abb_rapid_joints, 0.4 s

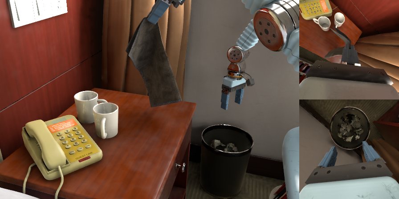R joints 29 27 -13 115 -22 28 15, 381 -472 440, 0 -1 -100, 58 82 -1, 80. L joints -43 61 11 24 -48 84 -109, 635 -150 840, 57 1 -82, 41 -87 27, 3. Torso joints 250. Camera 364 702 1007, 28 -85 -44, -95 -32 1
T_ROB_R: MoveAbsJ [28.5,26.5,-12.7,114.9,-22.2,27.7,14.7], vmax, fine, tool0;
T_ROB_R: g_MoveTo 79.8;
T_ROB_L: MoveAbsJ [-42.8,61.5,10.9,24.0,-47.6,83.6,-109.1], vmax, fine, tool0;
T_ROB_L: g_MoveTo 3.3;
Set_torso [249.5];

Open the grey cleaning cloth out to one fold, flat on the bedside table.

T_ROB_L: MoveAbsJ [-42.7,61.4,10.9,24.1,-47.6,83.6,-109.2], vmax, fine, tool0;
T_ROB_L: g_MoveTo 1.1;
